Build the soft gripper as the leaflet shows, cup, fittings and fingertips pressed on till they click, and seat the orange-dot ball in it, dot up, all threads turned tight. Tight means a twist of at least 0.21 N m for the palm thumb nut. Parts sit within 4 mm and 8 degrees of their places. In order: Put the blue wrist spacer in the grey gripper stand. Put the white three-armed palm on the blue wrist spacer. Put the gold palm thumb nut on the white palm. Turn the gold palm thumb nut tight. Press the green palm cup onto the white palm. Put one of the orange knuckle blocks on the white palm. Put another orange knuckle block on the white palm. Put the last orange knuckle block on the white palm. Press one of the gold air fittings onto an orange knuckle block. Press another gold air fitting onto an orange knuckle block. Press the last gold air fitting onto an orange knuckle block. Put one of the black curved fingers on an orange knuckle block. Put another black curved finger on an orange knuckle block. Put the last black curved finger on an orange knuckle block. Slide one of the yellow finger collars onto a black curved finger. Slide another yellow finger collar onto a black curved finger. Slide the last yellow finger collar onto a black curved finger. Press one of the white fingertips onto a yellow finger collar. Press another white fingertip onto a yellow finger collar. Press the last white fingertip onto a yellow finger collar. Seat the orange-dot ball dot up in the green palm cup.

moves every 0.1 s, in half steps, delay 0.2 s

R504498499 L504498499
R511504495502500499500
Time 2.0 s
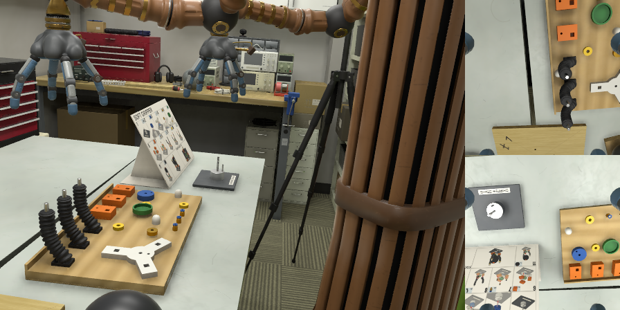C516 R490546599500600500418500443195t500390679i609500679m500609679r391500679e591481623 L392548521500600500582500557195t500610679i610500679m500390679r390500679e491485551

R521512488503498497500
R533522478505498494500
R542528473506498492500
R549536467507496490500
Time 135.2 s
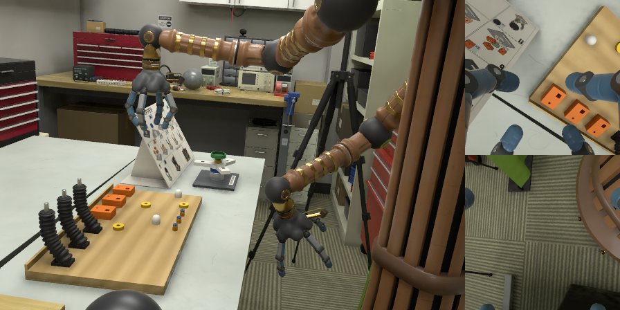C516 R572670568542585530434552446195t500390679i609500679m500609679r391500679e627570593 L433577597500600500597500477079t500550678i549500679m500451678r451500679e537513583

L452580464501492502500e448528471
L461586467501492502500e454532470
L467586472501492502500e460534468
L475580478501492502500e466532470
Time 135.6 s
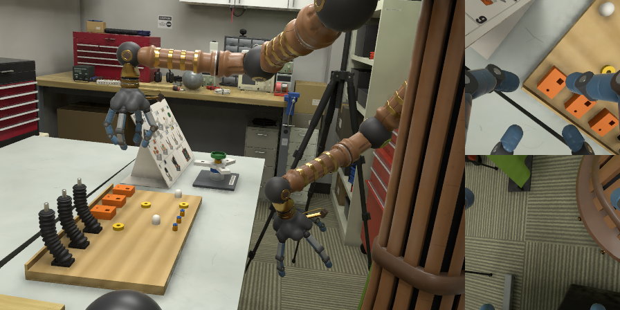C516 R572670568542585530434552446195t500390679i609500679m500609679r391500679e627570592 L420593587501600499599499484079t500550678i549500679m500451678r451500679e523519577

L481572485503494503500e471528473
L491562492503496503500
L499550496501496502500
L502538499
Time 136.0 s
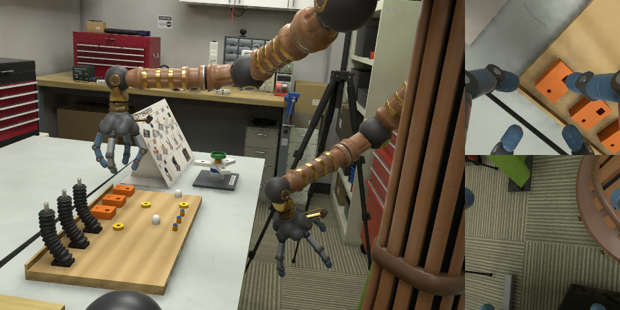C516 R572670568542585530434552446195t500390679i609500679m500609679r391500679e627570593 L413609582501600499599499489079t500550678i549500679m500451678r451500679e515526571

L502526499
L504512501
L504502499
hold
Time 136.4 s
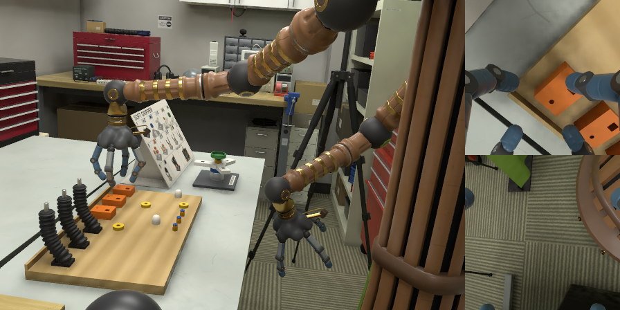C516 R572670568542585530434552446195t500390679i609500679m500609679r391500679e627569592 L412621581500600500600500491079t500550678i549500679m500451678r451500679e513530568

hold
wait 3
L504496501
hold
hold
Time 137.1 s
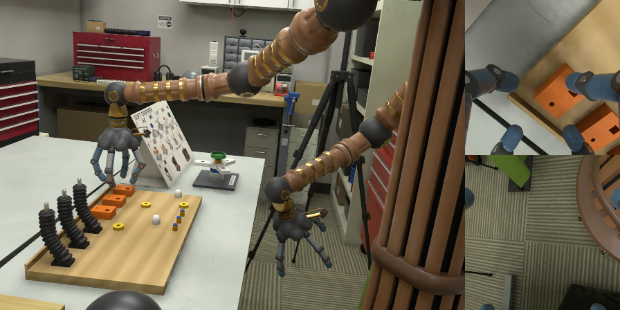C516 R572670568542585530434552446195t500390679i609500679m500609679r391500679e627569592 L412621581500600500600500491079t500550678i549500679m500451678r451500679e514530567

hold
Lt500516501i495500501m500505501
hold
Lt500515500i495500501m500505501
Lt500508499i495500501m500505501
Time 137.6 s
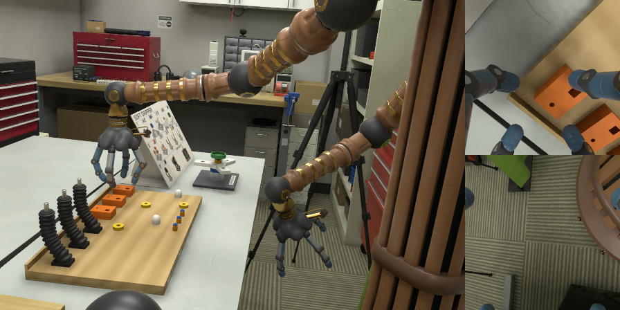C516 R572670568542585530434552446195t500390679i609500679m500609679r391500679e627569592 L412621582500600500600500491086t500559679i547500679m500453679r451500679e514530568

Lt500504500i495500501m500505501
Li495500501m500505501
Li495500501m500505501
Li495500501m500505501
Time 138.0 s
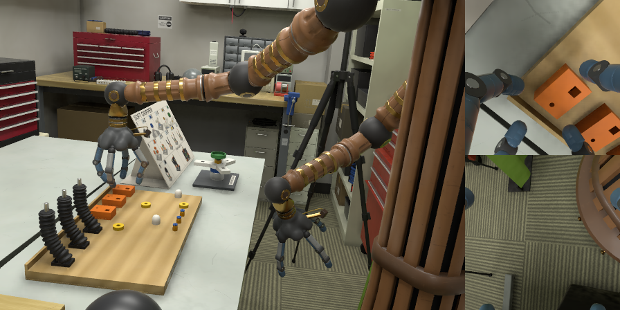C516 R572670568542585530434552446195t500390679i609500679m500609679r391500679e627569592 L412621582500600500600500491092t500569679i542500680m500458680r451500679e514530568

Li493500500m500505501
Li492500499m500506500
Li491500498m500508499
Li491500498m500508498
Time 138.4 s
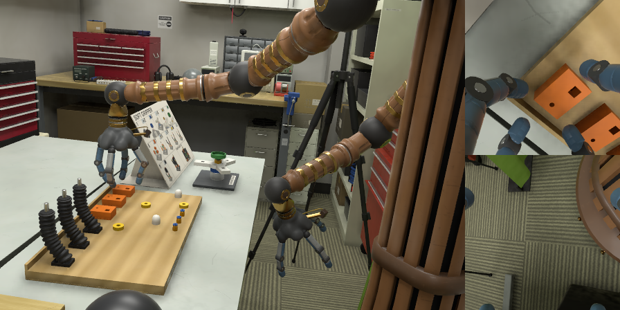C516 R572670568542585530434552446195t500390679i609500679m500609679r391500679e627569592 L412621582500600500600500491086t500570679i535500681m500464682r451500679e514530568

L504500499m500509498
L503512497i497500499m500507498
L503526497
L501528498
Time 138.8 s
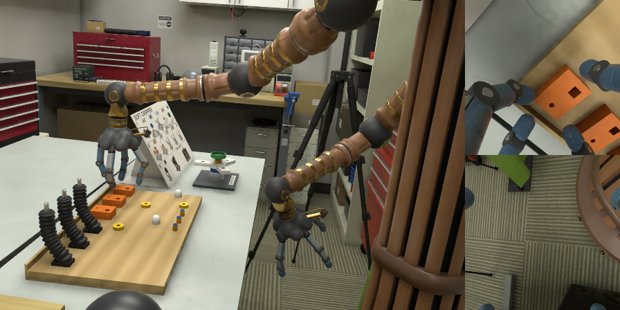C516 R572670568542585530434552446195t500390679i609500679m500609679r391500679e627569592 L412622582500600500600500491076t500570679i525500679m500474680r451500679e514530568

L502522499
L504510499
L504504499
Lm500496502
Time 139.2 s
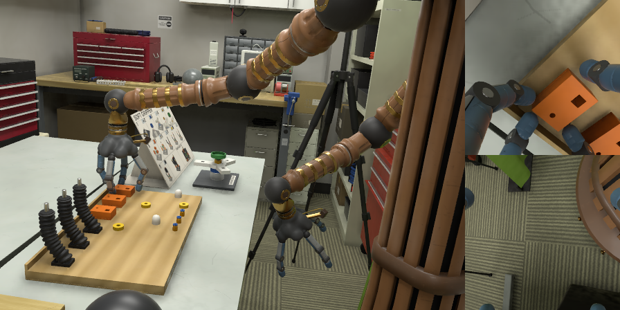C516 R572670568542585530434552446195t500390679i609500679m500609679r391500679e627569592 L412627581500600500600500491071t500570679i525500679m500479678r451500679e513532565

Lm500494503
Lt500497500i497500500m500500501r502500500
Lt500491500i491500500m500506501r508500500
Lt500488500i488500500m500503501r512500500
Lt500488499i494500499m500504500r512500500
